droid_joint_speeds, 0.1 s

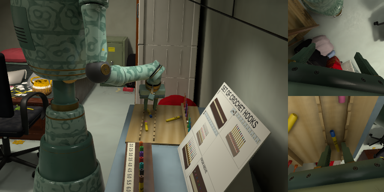R joints -13 17 -2 102 61 -88 -32, 309 -241 49, 19 33 -92, -87 49 0, 30. L joints -6 3 -8 109 46 -125 53, 300 210 83, 0 0 -100, 0 100 0, 110. Torso joints 501. Base. Camera -597 -1326 566, 59 74 -31, 78 -62 2

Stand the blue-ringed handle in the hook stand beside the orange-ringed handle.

[0.06, -0.05, -0.04, -0.18, -0.09, 0.14, -0.10, 0.84, 0.00, 0.00, 0.00, 0.00, 0.00, 0.00, 0.00, 0.00, 0.000, 0.000, 0.000, 0.00]
